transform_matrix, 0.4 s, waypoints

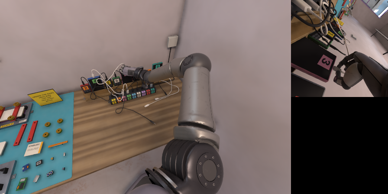R 629 -391 1024, 90 -38 -21, 42 88 21, 0, tips 10 29 91, 16 46 93, 6 38 52, -8 37 47. Base. Head -45 51. Camera 102 -54 1488, 45 -44 -78, -70 -71 0
matrix: -0.110 0.418 0.902 0.629 0.277 0.884 -0.376 -0.391 -0.954 0.209 -0.214 1.024; gripper: 0.000; thumb: 0.010 0.029 0.091; index: 0.016 0.046 0.093; middle: 0.006 0.038 0.052; ring: -0.008 0.037 0.047
base: 0.000 0.000 0.000
head: -0.781 0.892

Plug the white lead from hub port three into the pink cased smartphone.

matrix: -0.101 0.415 0.904 0.629 0.341 0.868 -0.360 -0.394 -0.935 0.272 -0.229 1.008; thumb: 0.019 0.054 0.073; index: 0.022 0.022 0.071; ring: -0.009 0.037 0.046
head: -0.778 0.892
